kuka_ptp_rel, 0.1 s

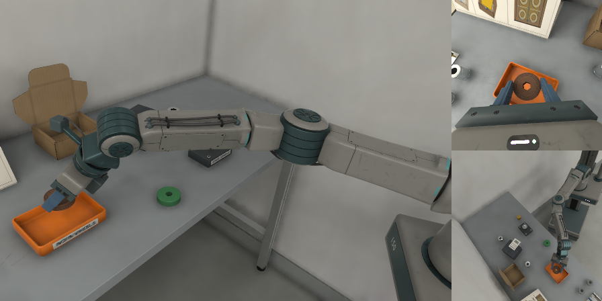R joints 16 89 93 50 -111 61 -144, 883 104 78, 61 4 -79, 6 -100 -1, 57. Torso joints 525. Camera 485 561 575, 13 -83 -54, -97 -23 12

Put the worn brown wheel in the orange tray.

PTP_REL {A1 0.00, A2 0.11, A3 -0.11, A4 -0.01, A5 0.08, A6 -0.23, A7 -0.20}
GRIP(47.0)
